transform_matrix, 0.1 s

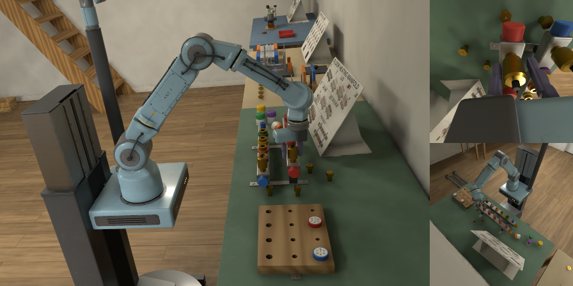R 607 4 955, -2 1 -100, -97 -26 1, 40. Base. Camera 536 -1172 1591, -15 89 -44, 99 11 -11
matrix: 0.256 -0.967 -0.016 0.607 -0.967 -0.256 0.007 0.004 -0.011 0.013 -1.000 0.955; gripper: 0.040
base: 0.000 0.000 0.000

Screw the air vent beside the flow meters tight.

matrix: 0.680 -0.734 -0.010 0.603 -0.734 -0.680 0.007 0.012 -0.012 0.003 -1.000 0.956
